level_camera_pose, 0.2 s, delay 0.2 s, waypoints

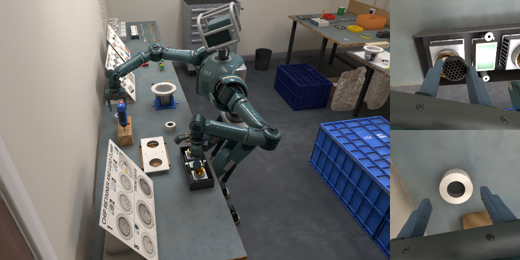R -455 891 1507, 0 100 0, 98 0 21, 76. L 7 870 997, -1 100 1, 9 -1 100, 37. Base. Camera 971, 0 57 82, 100 0 0
R386723627500600500598500521076 L502717499499600501509499600037 B500500500

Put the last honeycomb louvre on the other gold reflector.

L505720496501600501503499600031 B500501500
